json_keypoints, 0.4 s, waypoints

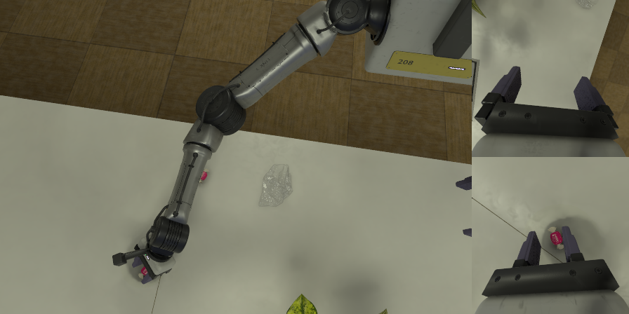R 638 -641 54, 39 -42 -82, -73 -68 0, 40. L 445 67 315, 3 -52 -85, -100 -8 2, 94. Base. Camera 795 -375 1160, -42 -7 -91, -16 99 0
{"right": {"points": [591.0, -590.6, 152.4, 659.5, -620.4, 53.9, 615.8, -661.4, 54.1]}, "left": {"points": [441.4, 129.4, 418.0, 388.1, 62.5, 316.3, 501.7, 71.9, 314.5]}, "base": [0.0, 0.0, 0.000]}

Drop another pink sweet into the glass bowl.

{"right": {"points": [582.7, -590.7, 176.7, 651.4, -620.6, 78.2, 607.6, -661.5, 78.4]}, "left": {"points": [441.4, 129.3, 418.0, 388.1, 62.5, 316.3, 501.7, 71.9, 314.5]}}
